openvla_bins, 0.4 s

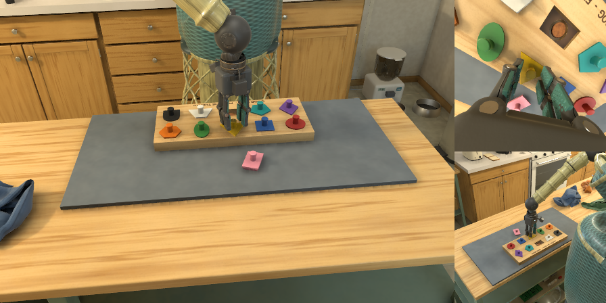R 18 -89 1065, 2 80 60, 92 -25 30, 36. Base. Camera 645, -2 -80 -60

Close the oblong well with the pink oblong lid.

154 152 78 127 103 109 110 128 128 128
